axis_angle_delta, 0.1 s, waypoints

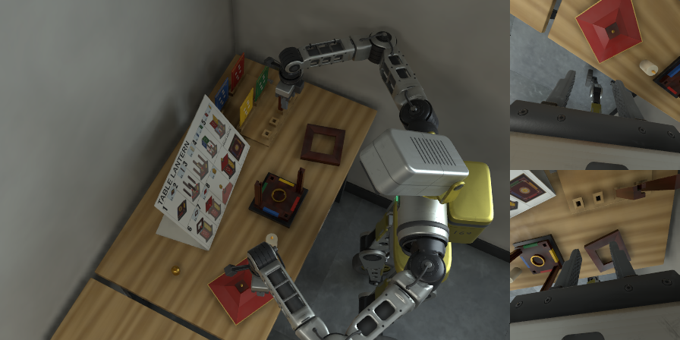R 421 -405 226, 0 1 -100, -36 -93 0, 45. L 450 220 238, 0 0 -100, 0 -100 0, 60. Base. Camera 404 699 1856, 5 -45 -89, -100 -10 -1

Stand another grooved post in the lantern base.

right position: 0.8 -3.0 -0.2; rotation: -0.64 0.75 -0.16 0.6
left position: 0.0 0.0 0.1
base: 0.0 0.0 0.0
